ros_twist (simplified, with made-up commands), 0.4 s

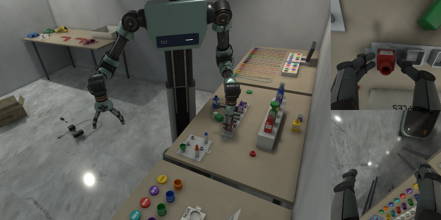R 410 -387 222, 0 0 -100, -21 98 0, 126, tips 0 -75 146, 12 74 147, -12 74 147. L 279 271 64, 1 0 -100, -87 50 -1, 47, tips 0 33 145, 12 -32 146, -12 -32 147. Base. Camera 1340 0 897, -83 -7 -55, -3 100 -9

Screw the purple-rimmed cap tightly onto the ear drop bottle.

right_twist: {linear: {x: 0.000, y: 0.000, z: 0.000}, angular: {x: 0.00, y: 0.00, z: 0.00}}
right_gripper: {position: 0.126}
right_thumb: {thumb_x: 0.000, thumb_y: 0.000, thumb_z: 0.000}
right_index: {index_x: 0.000, index_y: 0.000, index_z: 0.000}
right_middle: {middle_x: 0.000, middle_y: 0.000, middle_z: 0.000}
left_twist: {linear: {x: 0.001, y: 0.000, z: 0.036}, angular: {x: 0.00, y: 0.00, z: 0.00}}
left_gripper: {position: 0.043}
left_thumb: {thumb_x: 0.000, thumb_y: -0.011, thumb_z: 0.000}
left_index: {index_x: 0.000, index_y: 0.011, index_z: 0.000}
left_middle: {middle_x: 0.000, middle_y: 0.011, middle_z: 0.000}
cmd_vel: {linear: {x: 0.000, y: 0.000}, angular: {z: 0.000}}
